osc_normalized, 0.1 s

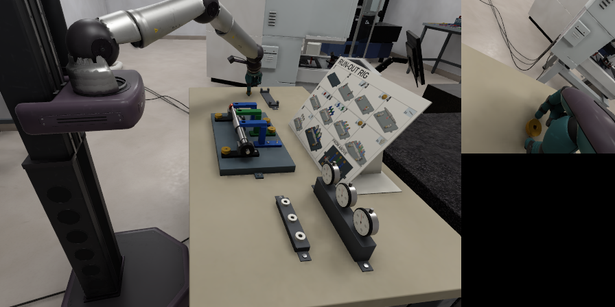R 621 468 878, 0 0 -100, 34 94 0, 21, tips 15 21 124, 15 72 125, 6 44 74, -10 40 66, -21 39 60. Base. Camera 240 -740 1331, 20 81 -55, 98 -22 4

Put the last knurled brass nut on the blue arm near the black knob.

[0.000, 0.000, 0.000, 0.000, 0.000, 0.000, 0.58, 0.000, 0.015, 0.000, 0.000, -0.013, 0.000, 0.000, 0.000, 0.000, 0.000, 0.000, 0.000, 0.000, 0.000, 0.000, 0.000, 0.000, 0.000]
